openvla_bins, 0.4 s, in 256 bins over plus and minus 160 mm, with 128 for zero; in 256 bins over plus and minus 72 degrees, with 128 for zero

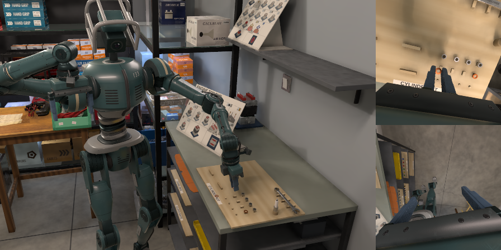R -389 -40 1153, -1 92 40, -82 22 -53, 110. L 194 254 1402, 17 89 43, 29 38 -88, 15. Base. Camera 842, 1 -92 -40

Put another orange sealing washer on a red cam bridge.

128 128 128 128 128 128 255 128 128 128 128 128 128 20 59 153 128
